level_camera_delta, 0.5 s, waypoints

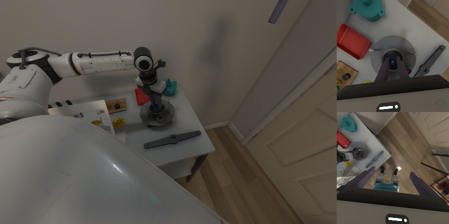R 237 28 206, 0 100 0, 82 0 -57, 128. L -61 419 429, 9 98 15, 86 0 -51, 26. Base. Head 35 48. Camera 1364, 0 74 67, 100 0 0

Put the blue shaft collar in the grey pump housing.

R500500500 L500534500500499501490 B500500500 E496497
